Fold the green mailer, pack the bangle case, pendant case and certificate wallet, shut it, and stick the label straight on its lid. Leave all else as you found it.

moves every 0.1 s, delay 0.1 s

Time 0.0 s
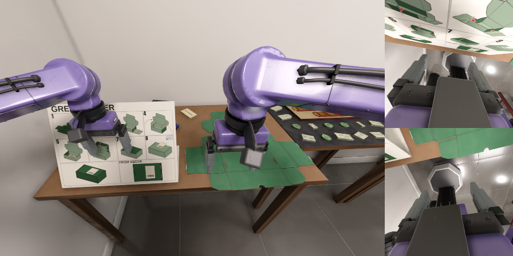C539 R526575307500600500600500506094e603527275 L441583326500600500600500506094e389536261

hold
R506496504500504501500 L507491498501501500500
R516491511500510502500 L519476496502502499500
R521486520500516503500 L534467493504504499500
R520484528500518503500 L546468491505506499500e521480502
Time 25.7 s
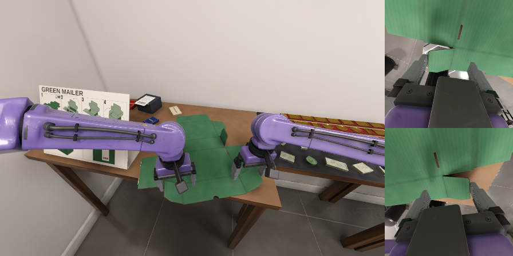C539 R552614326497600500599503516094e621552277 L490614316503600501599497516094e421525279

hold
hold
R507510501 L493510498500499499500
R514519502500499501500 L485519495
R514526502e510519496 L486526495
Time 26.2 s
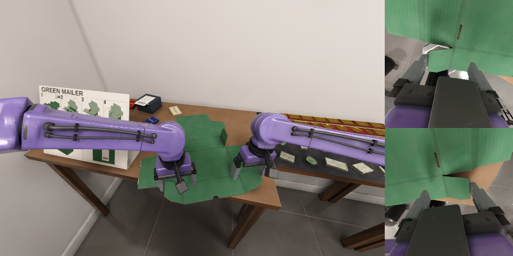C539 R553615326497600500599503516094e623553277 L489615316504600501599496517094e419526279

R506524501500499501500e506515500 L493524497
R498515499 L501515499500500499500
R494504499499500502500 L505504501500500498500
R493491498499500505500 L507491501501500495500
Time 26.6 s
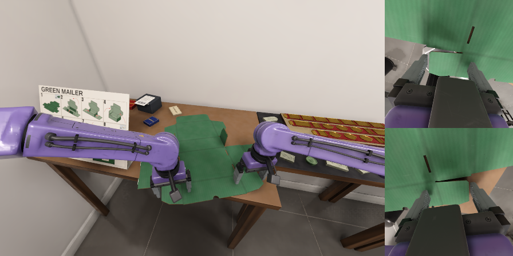C539 R555623327496600500598504517094e624557277 L487622314505600501598495517094e419527280

R493481498499500508500 L507481501502500492500
R490474498498500512500 L510475501502500488500
R487472498498500513500 L514472502502500486500e477505491
R482472497497500514500 L518472503502500485500e480507494
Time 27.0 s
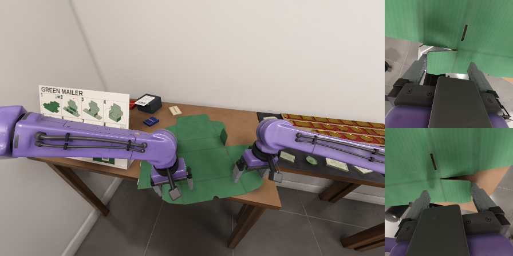C539 R553616326486599498597514517094e625557274 L490616315514599503598486517094e413528277

R479475496497500515476 L521474504502500485476e484507497
R479479496497500515500 L521479504503499486500e486507499
R481486497498500515462 L520486504503500486460e487509501
R481496497498500513500 L519496503502500487475
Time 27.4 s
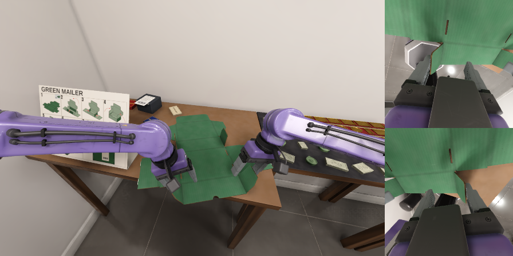C539 R546608325469595495594531516056e626558273 L496608316531595506594469517057e408530277

R480505497498500510488 L520505503502500489480
R478514496499500506500 L522514503
R477519496500500503496 L523519504501500497497
R479523496 L521523504
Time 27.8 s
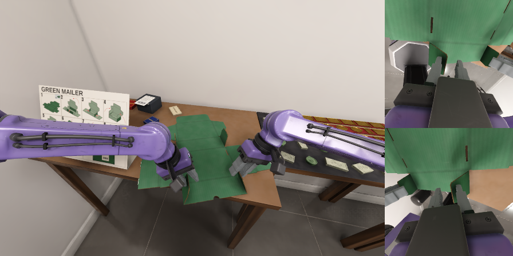C539 R540609324459591493590541516034e626559274 L503609317541591507590458516033e408532279

R482524497 L518524503
R487522498e496505510 L512522502
R492518498 L508517501
R496510499 L504510501
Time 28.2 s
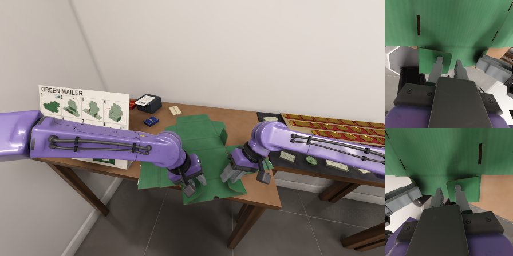C539 R533618323459591493589542516030e624559279 L510617318542591507589458516030e417533285

hold
L500501500
hold
hold
R508486501501500495505 L493485498499500505505e496496495
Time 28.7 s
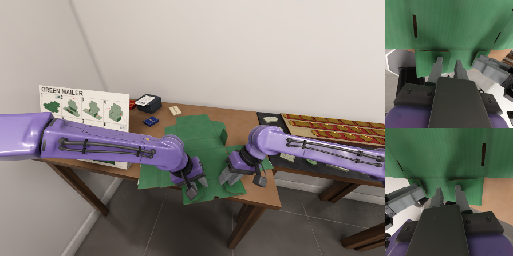C539 R532619323459591493589542516030e623560279 L510619319542591508589458516030e417533285

R519473502501500490510 L483472497498500510510
R533468505502500486500 L469468494497500514500
R541476509503500485507 L460477495497500516514
R533489525502500487500 L467490514497500516500
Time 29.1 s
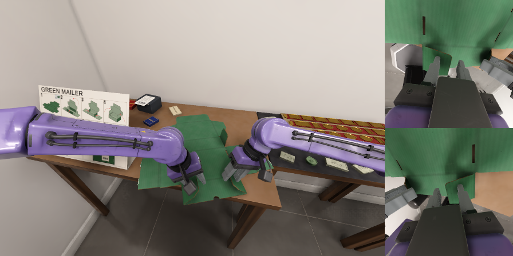C539 R538613323467594494593533516040e624556277 L505612318533594506593466516040e416530282

R521499540502500489507e484489518 L483500537497500515518e522503513
R516507549501500491500e480492525 L500511552497500514500e540511529
R522512548501500492505e485498521 L511521554497500514522e551517533
R534513540501500493500e493504511 L520529546498500514500e559521532
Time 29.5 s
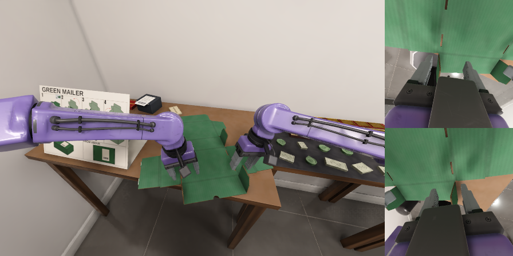C539 R547611334480598497597520517054e620553280 L497611327516599502597484517072e421530284

R543514532502500494506e501508504 L526533536499500513500e560526528
R548514528502500494500e504509500 L521531523
R550515528502501494505e505511500 L511526512500500504500
R549515527501501494500 L502516504
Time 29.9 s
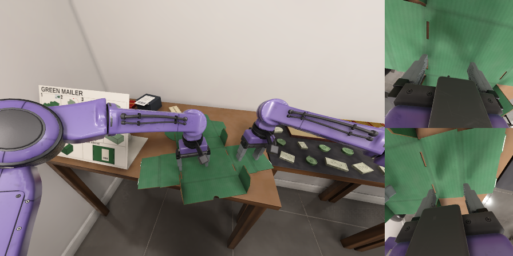C539 R562616348489599498598511517070e619555283 L505622341500600499598500517094e441539295

R546515525501500494500 L499508500
R532516518
R516517510
R502513503
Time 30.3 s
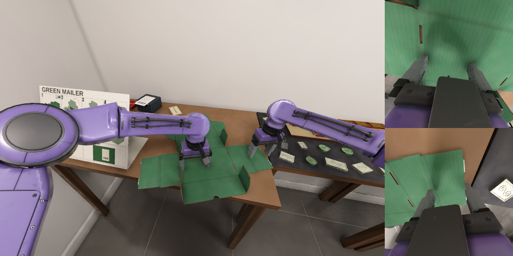C539 R576621356494600499598506517070e619558284 L505624342500600500598500517093e442539296

R497508500
R494503499
R492501499
R492501500
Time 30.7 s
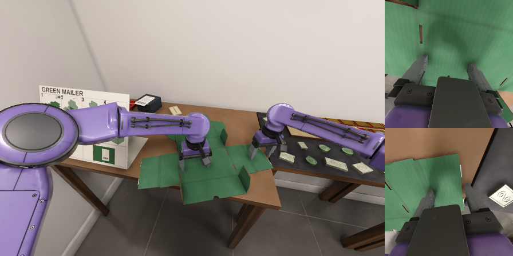C539 R576624357495600499598505517070e619559285 L505624342500600500598500517093e442539296

R494500500
R496497501
R496493500
R495488500
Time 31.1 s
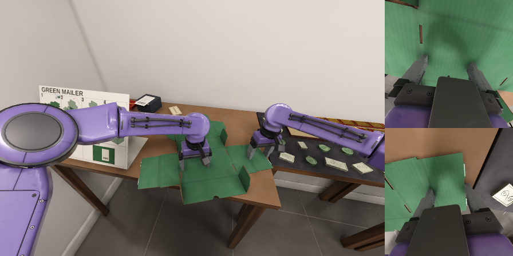C539 R574624356496600499598505517071e618558285 L505624342500600500598500517093e442539295

R494485500
R493482500500500502500
R492480500500500503500
R490479500500500504500e500498499
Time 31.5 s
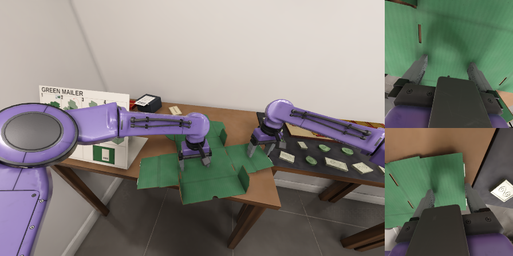C539 R574619356495600499598505517071e618556285 L505624342500600500598500517093e442539296

R488478499499500505500
R486480499499500506500
R486482499499500506500
R490488500499500505500
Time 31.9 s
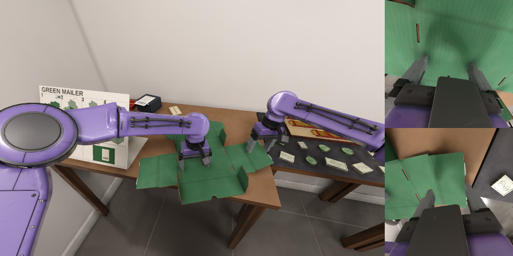C539 R570611355489599499598511517070e618554284 L505624342500600500598500518094e442539296

hold
hold
hold
hold
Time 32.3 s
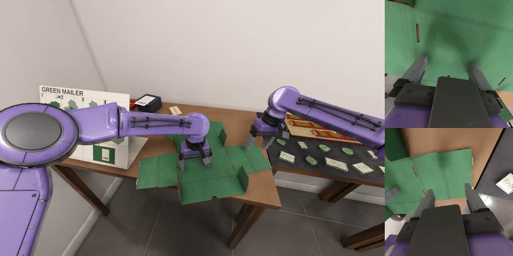C539 R568609355486599498598514517070e618554284 L505624342500600500598500518094e442539296

hold
R500501501
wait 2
R511512504500500498489
R521522506501500496500
R523532506501500495511
R516533504501500496500
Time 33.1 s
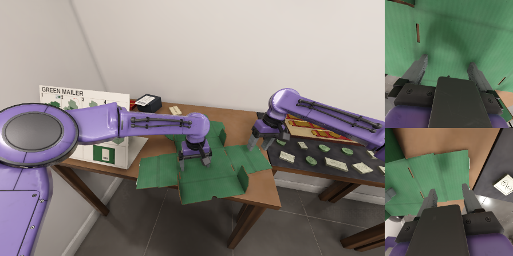C539 R571612356488599498598512517059e619555284 L505624342500600500598500518094e442539296

R508530502500500496500
R503524502500500495500
R499516501
R496509500
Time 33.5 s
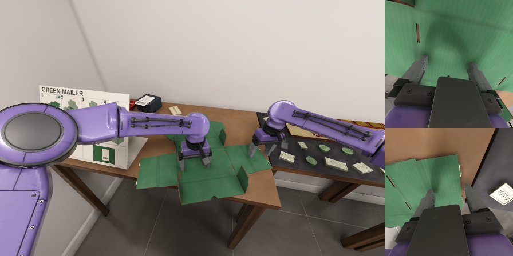C539 R575622357493600499598507517070e619558285 L505624342500600500598500518094e442539296

R494504500
R491502499e499502502
L500506500
R493501500500500501500
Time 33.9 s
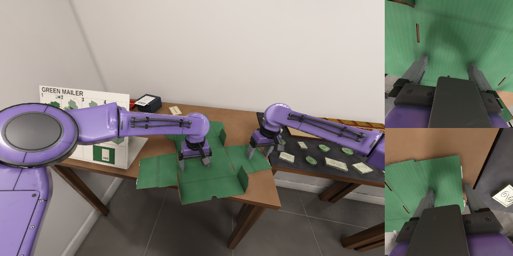C539 R573624357496600499598504517070e618558286 L505624342500600500598500518094e442539296

R496498501
R496493501
R495488500
R494484500
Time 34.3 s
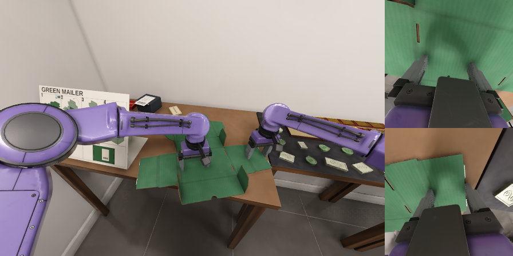C539 R573623357496600500598504517071e618557286 L505624342500600500598500518094e442539295

R493482500500500502500
R492480500500500503500
R489479499499500504500
R488478499499500505500
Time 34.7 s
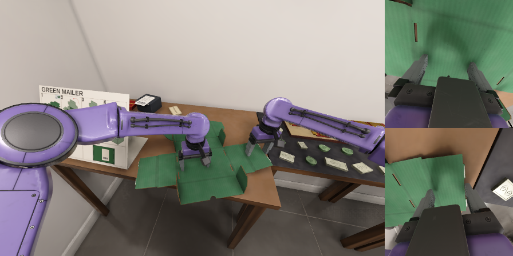C539 R571617356495600500598505517071e617555285 L505624342500600500598500518094e442539296

R486479499499500506500
R488485499499500506500
R504503502499499503500e505508498
R520524505500499500500
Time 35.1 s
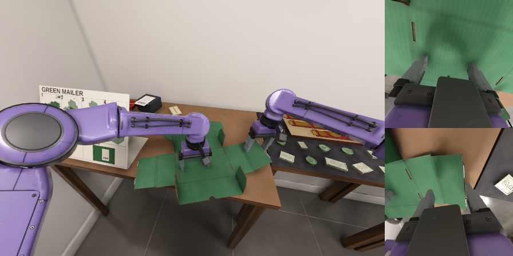C539 R568610356489599499598511517071e617553285 L505624342500600500598500518093e442539296

R522538505500500497500
R513537503501500496500
R499522500500500501500
R491504499499500508500
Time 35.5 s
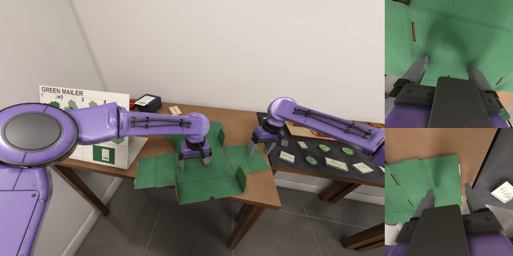C539 R574621357492600499598508517070e619558285 L505624342500600500598500518093e442539295

R488484499497500515500
R486471499497500519500
R483462498497500521500
R478458497497500520500e504501495
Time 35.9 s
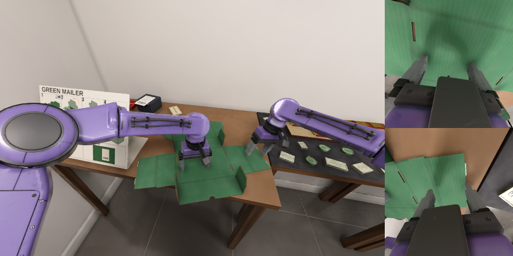C539 R570617356478597496596522517070e620559284 L505624342500600500598500518093e442539296

R474456496497500516500
R469456496498500511490
R464459495
R459464494499500502488
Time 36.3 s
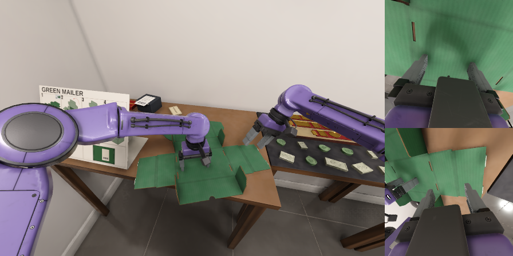C539 R562602355459591494589542516062e620558283 L505624342500600500598500518093e442539296

R454472493499500499500
R451481493500500498490
R448491493500500498500e479486514
R449499493500500498500e480490514
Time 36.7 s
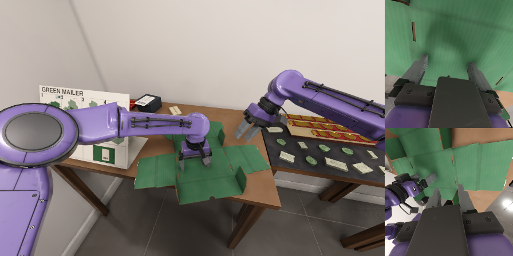C539 R547591352458591493589542516040e615550286 L505624342500600500598500518093e442539296

R464502495
hold
hold
R500501501
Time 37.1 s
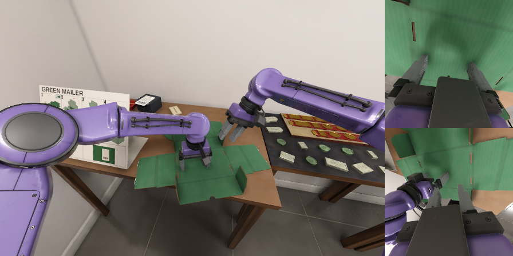C539 R533591349460592493590540516040e609547290 L506624342500600500598500518093e442539295

hold
hold
R500501501
R509507503501500498506
R526518505501500494500
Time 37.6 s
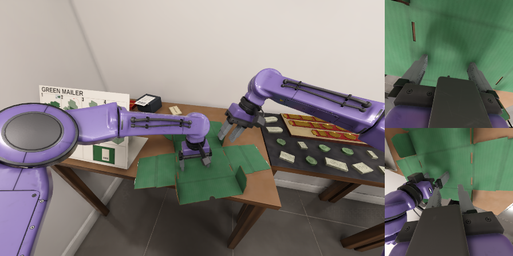C539 R533591349460591493590541516040e609547290 L505624342500600500598500518093e442539296

R541527508501500491506 L500506500500501500500
R548532509501500489500
R550533510502500489506e514513493
R550534509502500488500e514515494
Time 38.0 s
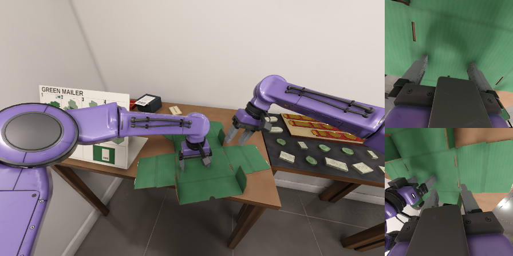C539 R544598352468595495593533516052e612549288 L505624342500600500598500518093e442539295

R551534509502500488507
R550533509502500488500
R546534509502500489505
R540534508502500490500
